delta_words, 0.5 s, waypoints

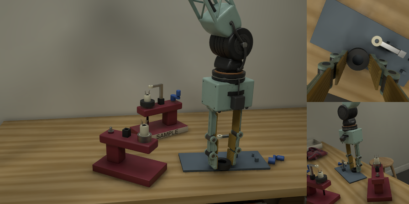R 203 473 898, 0 100 -1, 92 0 38, 50. Camera 510, 0 32 95, 100 0 0

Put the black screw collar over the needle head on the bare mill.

R left 42 up 78 near 7 ccw 17 close 10
